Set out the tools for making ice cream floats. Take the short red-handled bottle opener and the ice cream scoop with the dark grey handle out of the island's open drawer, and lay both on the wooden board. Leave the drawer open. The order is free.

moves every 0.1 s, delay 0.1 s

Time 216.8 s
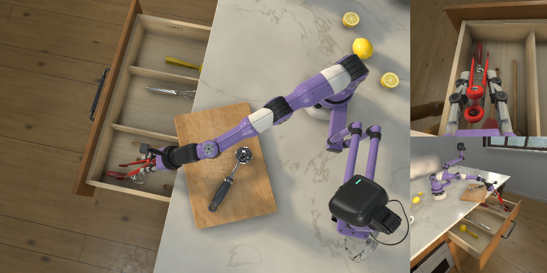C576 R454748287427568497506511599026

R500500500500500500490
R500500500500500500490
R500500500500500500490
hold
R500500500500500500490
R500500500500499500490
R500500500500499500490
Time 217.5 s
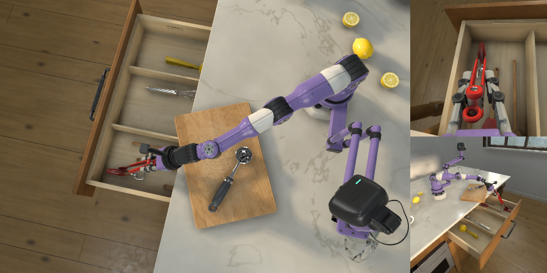C576 R454748287427568497505510599019

R500498500499500500491
R500496499
R500494500500500500500
R500491500
R501489500
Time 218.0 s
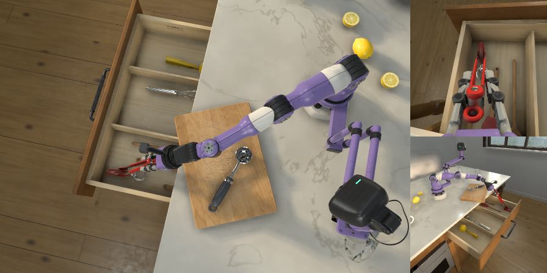C576 R454747287428569496505511599019

R502488500
R502488500
R501491500
R500495500
hold
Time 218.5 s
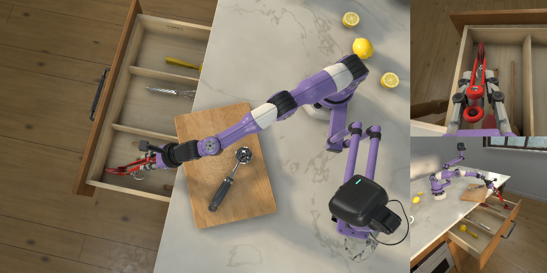C576 R455741287428569496505511599019

R500499500
hold
hold
hold
hold
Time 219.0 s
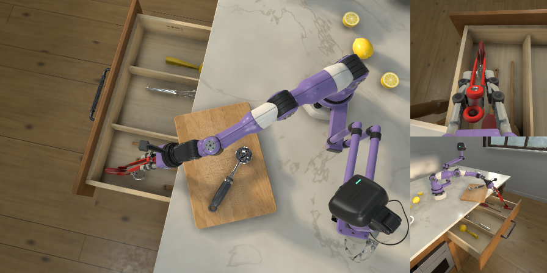C576 R455741287427569496505511599019

hold
hold
hold
hold
hold
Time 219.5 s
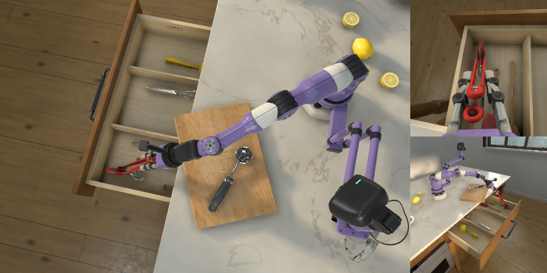C576 R455741287427569496505511599019

hold
hold
hold
hold
hold
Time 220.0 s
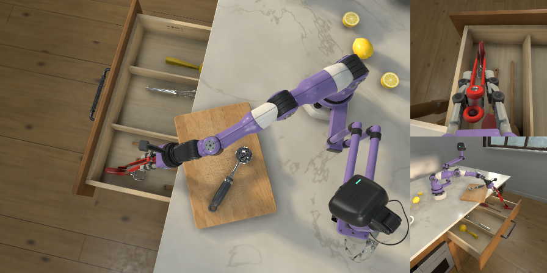C576 R455741287427569496505511599019

hold
hold
hold
hold
hold
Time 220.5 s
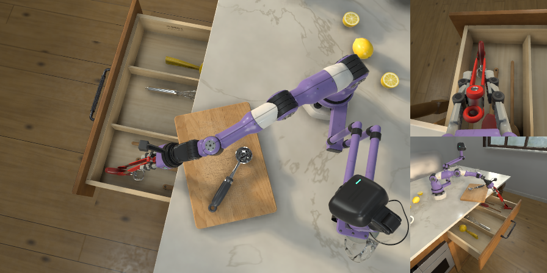C576 R455741287427569496505511599019

R499500500
R499503500
R499507499
R498511499
R498512499
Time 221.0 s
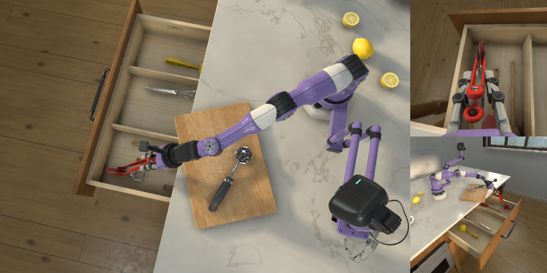C576 R454743287427569496505511599019

R498510500
R498508500
R499506500
R500504500
hold
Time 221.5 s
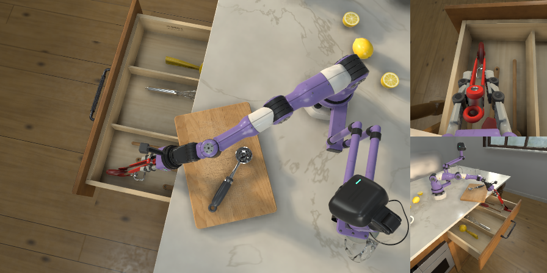C576 R454748287427569496505511599019

hold
hold
R500501500500500500510
R500501500500500500506
hold
hold
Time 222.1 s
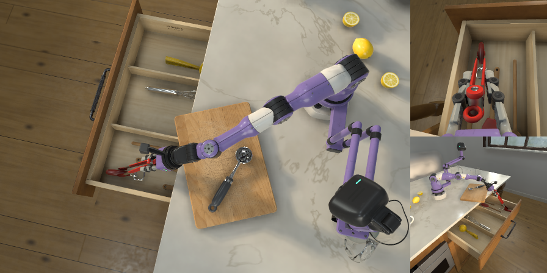C576 R454748287427568496505511599019

hold
R500500500
R500500500500500499500
R502500500500500498500
R504500500500500498500
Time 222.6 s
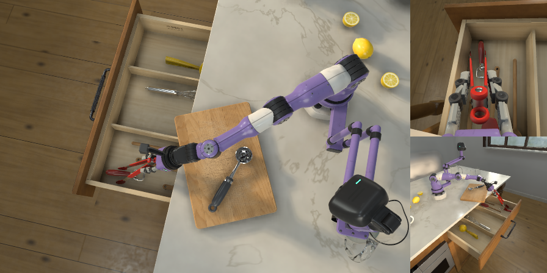C576 R454749287428569496505511599026

R507499499499500497500
R509499498499499495500
R509499499500499495500
R509500500500500495500
R508500499500500496500
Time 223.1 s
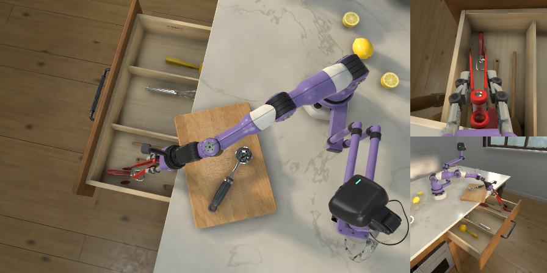C576 R458748287433574495505511599026

R505499499500499497500
R503500500
hold
hold
R500500501501499500500
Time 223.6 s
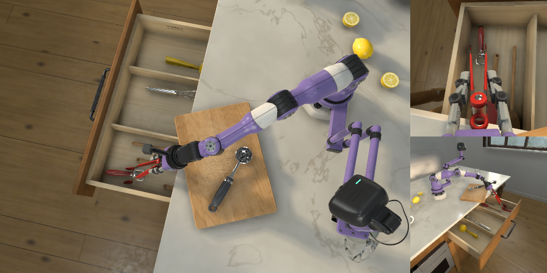C576 R460748286436577495505511599026

R500500502503496500500
R499500503505495500500
R499501503505494500500
R500502502505495500500
R500502502504496500500
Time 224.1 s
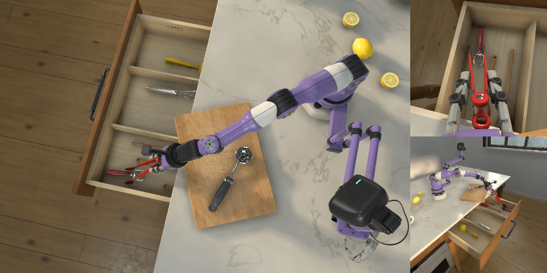C576 R460748288436577495496504600026

hold
hold
hold
R499502500500500500490
R499502500500500500490
R500502501500500500490
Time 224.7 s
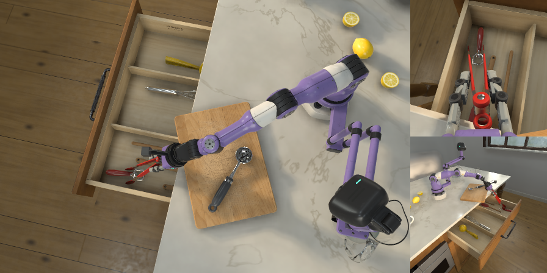C576 R460748288436577495494501600026

hold
hold
R499500500500500500491
R500500500500500500491
R500500500500500500491
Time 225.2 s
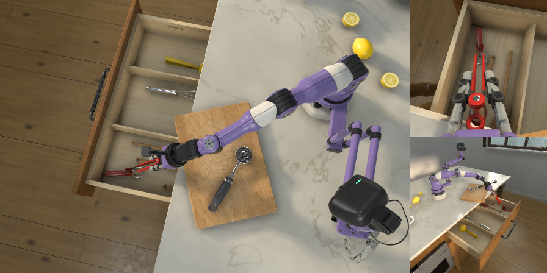C576 R460749288436577495494501600019

hold
hold
R500499500
R500497500
R500494500
R499491499500500501500
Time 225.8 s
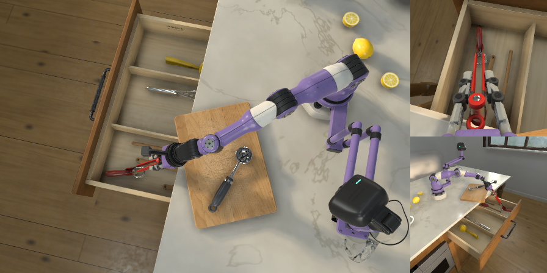C576 R460748288437577495494501600018

R499489499
R500487500
R500488500
R500490500
R500493500
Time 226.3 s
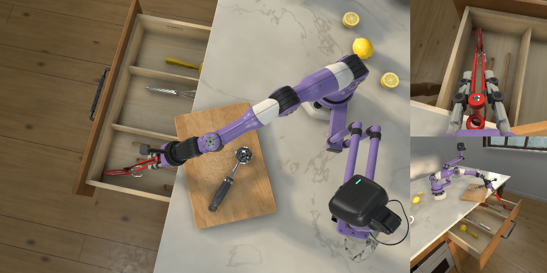C576 R460742288436577495494501600018

R499496500500500501500
hold
hold
hold
R501495500
R502490500
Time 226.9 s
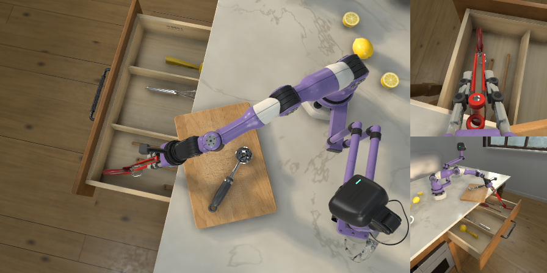C576 R460741288436577495494501600018

R503484501499499499500
R505480503499499498500
R508476505499499497500
R510472506499498496500
R513469508499498496500
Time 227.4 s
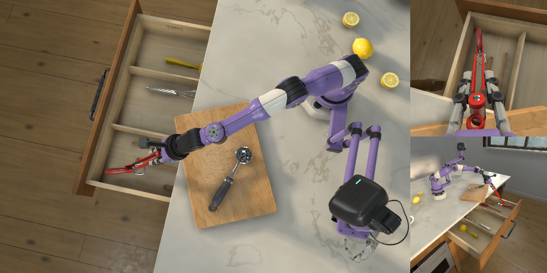C576 R463730290439579493492503600018

R516468509500499497500
R517468510500499497500
R518468510
R520469511500500498500
R521470511
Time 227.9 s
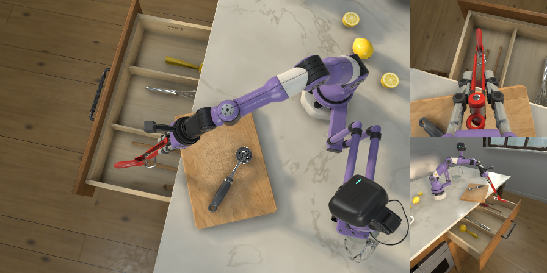C576 R473712295444582491490504599018

R523472510500501500500
R525473510
R526475510500501499500
R528477510500502499500
R530480510500502500500
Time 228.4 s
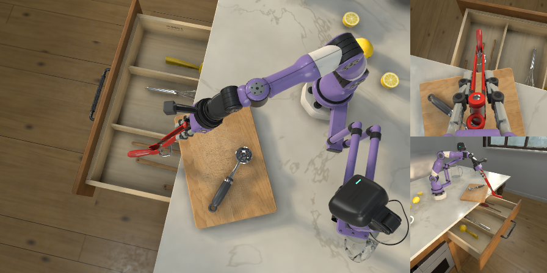C576 R486697301445583492492505600018

R531482510499502499500
R533484510
R534486511500502498500
R535489511500502497500
R535491511500501497500
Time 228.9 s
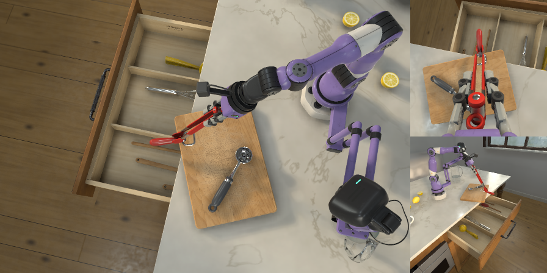C576 R504688307446584493496506600018

R533493511500501497500
R531495510500502496500
R527497510500502496500
R523498509499501496500
R519500508499501497500
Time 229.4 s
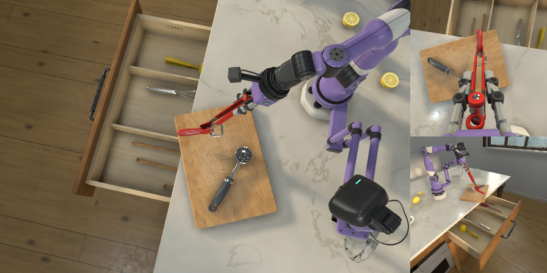C576 R521685313451587494499507600018

R515503506500502498500
R510505504
R506506502
hold
R501500500
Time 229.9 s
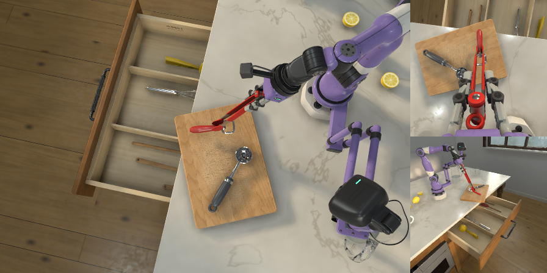C576 R528687315454588494501507600018

hold
R500500500500500500500
hold
R500503500
R500507499501500500500
R498509499501500499500
R495508498501500497500
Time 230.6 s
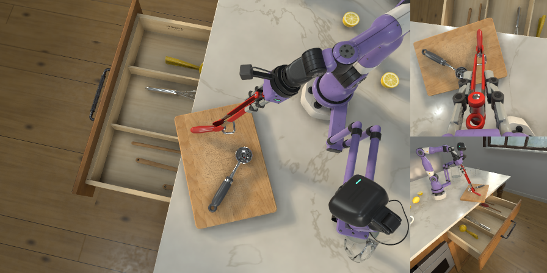C576 R528689315454589495501506600018

R493506498501500495500
R491505499501500494500
R489504499500499494500
R489504499500499494500
R489504499501500494500
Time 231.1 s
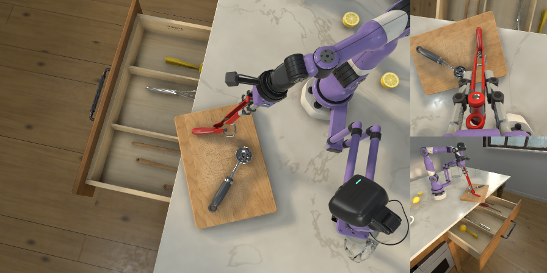C576 R523692314464593496501505600018

R489503500501500494500
R491502500500500495500
R494503500500500497500
R497504500
hold
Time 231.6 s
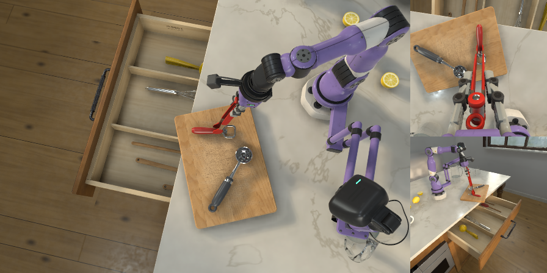C576 R519693314474596496501504600018

R499504500500500500500
hold
R499504500500500499510
R499502500500500500505
R500501499500500500500
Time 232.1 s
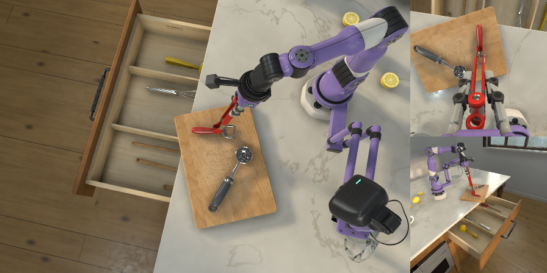C576 R518693314474597496501504600018

R500500499
R500499500
R500499500500500500497
hold
hold
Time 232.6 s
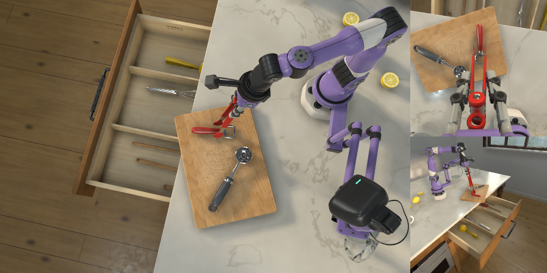C576 R518693314475597496501504600023

hold
R501497501
R501494502499501501500
R501491503498501501500
R501488504498501501500
R501488503498501501500
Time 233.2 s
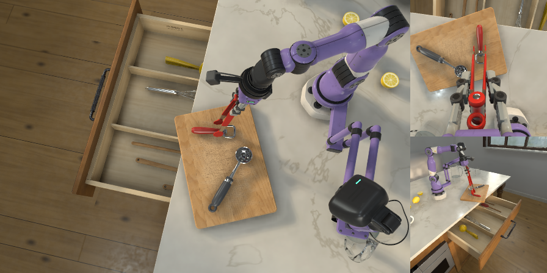C576 R518690315474596495502506600023

R501491502499502501500
R500495501499501501500
R500497501
hold
hold
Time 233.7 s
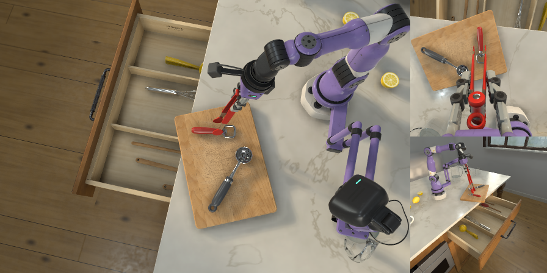C576 R519687316472596493504508600023

hold
R500500500500500500490
R500500500500500500490
R500500500500500500490
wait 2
R500499500500500500492
R500499500500500500492
R500500500500500500492
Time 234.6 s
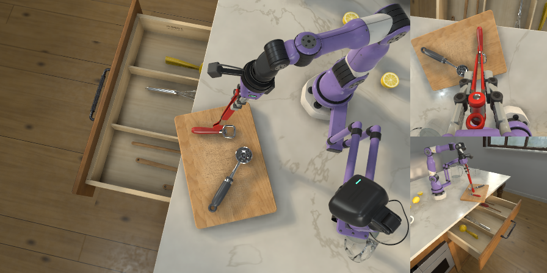C576 R519686316472596493504508600016

hold
hold
R500499500500500500493
R500499500500500500493
R499498500500501501493
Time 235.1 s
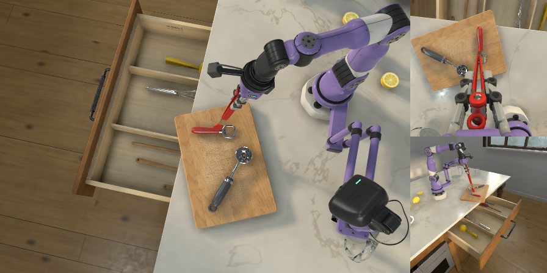C576 R519686316473596493504508600014

R499494501499503502500
R497492502499505503500
R495494501499508504500
R493499499499512505500
R493503499499515506500
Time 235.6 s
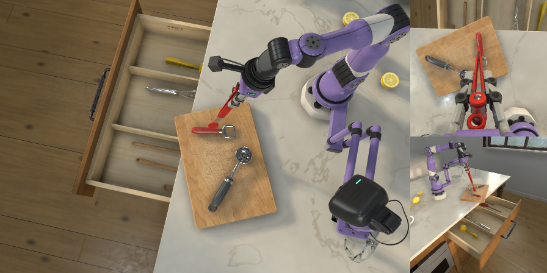C576 R517684316467594495514510599014

R494506501501516506500
R495508503502516506500
R498510506503516505500
R500510509504516505500
R501511511506516505500
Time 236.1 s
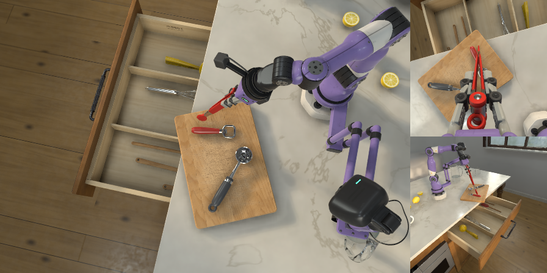C576 R514688318457590510542510590014

R503511512507515505500
R504511514508514505500
R506511515509514505500
R507510516510514505500
R508509518511513506500
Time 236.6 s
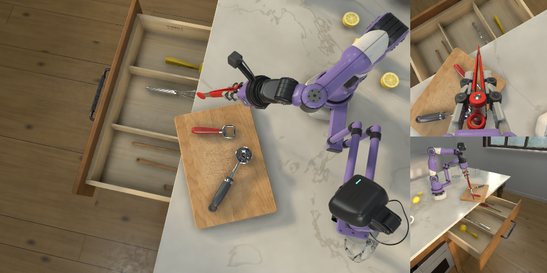C576 R517694326454581536566503575014

R508509518511512506500
R509509518511512505500
R510509519512511505500
R510510520512511506500
R510511521512511506500
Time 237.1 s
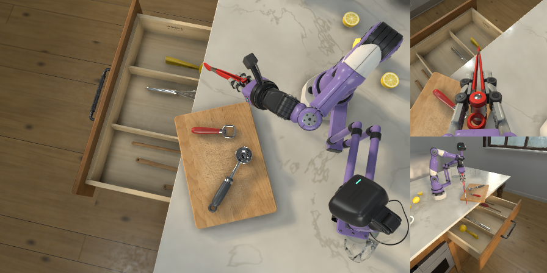C576 R522700336457564563581497559014

R510513522512510506500
R511517524512511507500
R514522527512512507500
R517527530510512506500
R520531531508512505500
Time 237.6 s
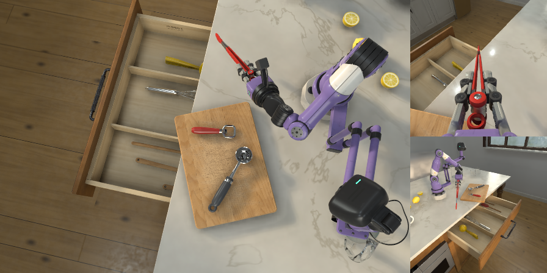C576 R528709350466542584592497539014

R523530530506512504500
R525527527504511503500
R525523523503510502500
R525519519503510502500
R524516515503509502500
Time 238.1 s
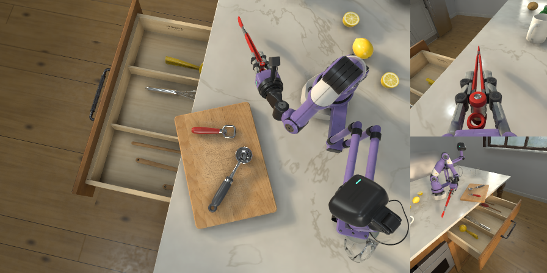C576 R541724366481530593598501520014

R521514511504507501500
R518512508504506499500
R513510505503505499500
R508509502502503499500
R505507501
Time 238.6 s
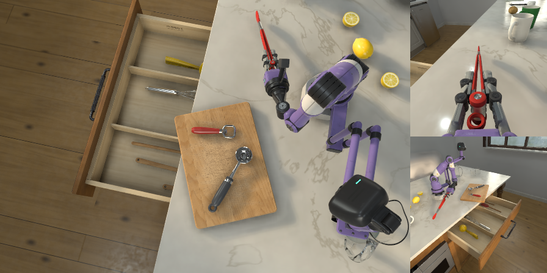C576 R550731371491523597600501509014

R502504500
hold
R500500500
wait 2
R500500500501500500512
hold
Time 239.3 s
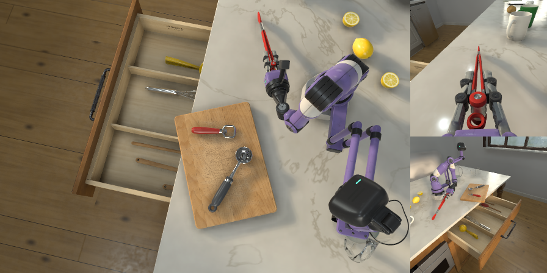C576 R551733371491524597600500509014

hold
hold
hold
R500500500500500500497
hold
